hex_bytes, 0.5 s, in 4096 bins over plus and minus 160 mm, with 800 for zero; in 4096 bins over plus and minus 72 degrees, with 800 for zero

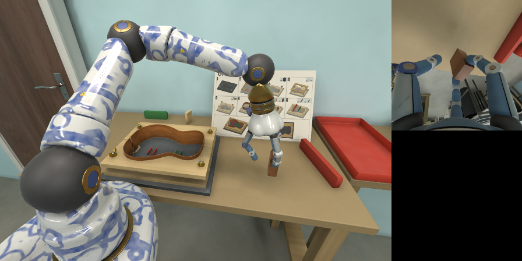R 201 350 428, 24 97 -8, 91 -25 -32, 52, tips 0 -41 146, 28 14 150, -27 14 150. Base. Camera 463, -2 51 86, 100 4 0

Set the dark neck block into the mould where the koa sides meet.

9361E74F081781D798BC7800800800800800800800800800800800800
